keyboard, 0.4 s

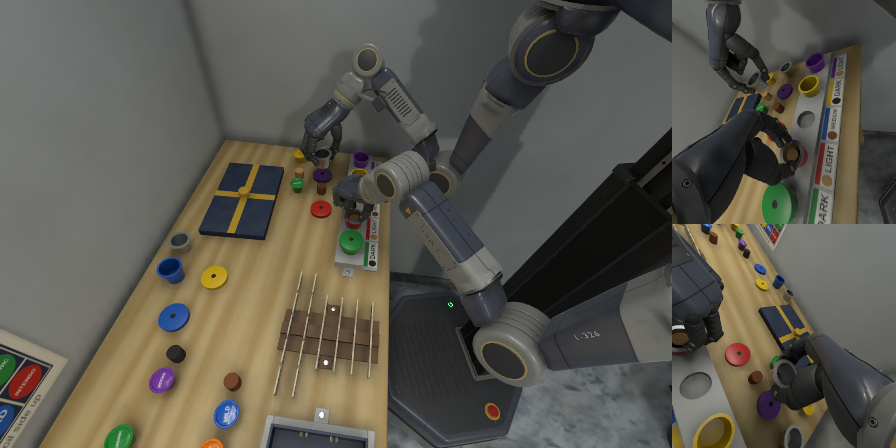R -13 486 618, -1 100 -1, -89 -2 -46, 29, tips 15 24 124, 24 68 126, 6 69 125, -10 42 57, -22 41 52. L 69 529 475, -1 100 1, 54 1 -84, 28, tips 15 -26 124, 24 -68 126, 6 -68 126, -10 -40 65, -22 -39 57. Base. Camera 595, 3 77 64, 100 -4 0

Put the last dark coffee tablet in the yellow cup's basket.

R> d18 w2 e6 x15 L> a12 r25 s11 q3 z6 thumb 0 3 0 index 0 -4 0 middle 0 -2 0 ring 0 -1 1 little 0 0 1
